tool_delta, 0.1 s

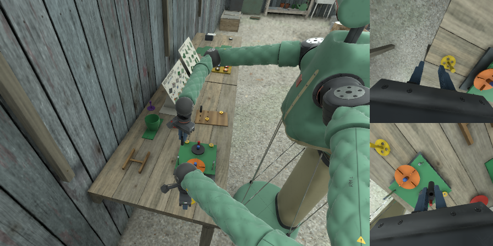R 0 755 741, -3 100 -3, -78 0 62, 16. L 15 823 420, 0 100 1, 6 -1 100, 36. Base. Camera 944, 1 66 75, 100 -2 0

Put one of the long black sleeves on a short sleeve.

R540486490501501500484 L500500500
